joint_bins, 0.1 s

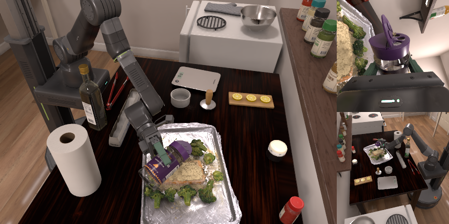R joints 32 56 76 28 -37 79, 633 -508 134, 65 -75 -14, -4 -21 98, 74. Torso joints 365. Base. Camera 733 -954 786, -16 71 -68, 98 22 0

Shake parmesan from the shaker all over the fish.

123 123 134 134 127 132 160 128 128 128 128
